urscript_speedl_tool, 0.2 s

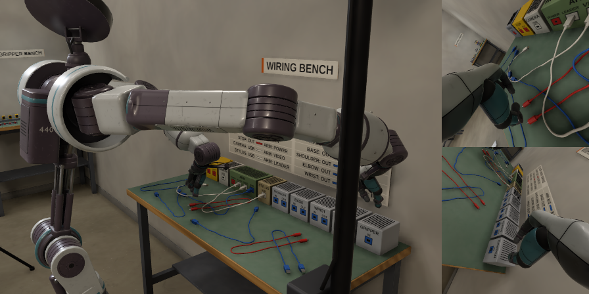R 487 533 1235, 36 92 14, -36 0 93, 14, tips 21 34 153, 23 83 155, 8 54 93. L -141 681 1675, -29 95 -6, 27 2 -96, 14, tips 24 -34 134, 26 -83 135, 8 -54 93. Base. Camera 739, 0 27 96, 100 2 0

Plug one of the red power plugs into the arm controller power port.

speedl(in_tool([0.000, 0.000, 0.000, 0.00, 0.00, 0.00]), a=5) # right
rq_move(225) # right
set_thumb([0.000, 0.000, 0.000]) # right
set_index([0.000, 0.000, 0.000]) # right
set_middle([0.000, 0.000, 0.000]) # right
speedl(in_tool([0.032, 0.004, 0.096, -0.01, 0.03, -0.09]), a=5) # left
rq_move(224) # left
set_thumb([0.000, 0.000, 0.000]) # left
set_index([0.000, 0.000, 0.000]) # left
set_middle([0.000, 0.000, 0.000]) # left
set_base([0.000, 0.000, 0.00])
